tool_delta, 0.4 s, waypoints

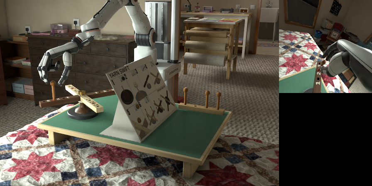R -383 388 1409, -15 94 -30, -93 -24 -28, 36, tips 21 37 177, 34 95 178, 9 95 178, -14 57 90, -30 55 83. Base. Camera 1348, 0 30 95, 100 0 0

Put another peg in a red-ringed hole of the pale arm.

R500500496500500500498t501502500i500500500m500499500r500500504l500500501
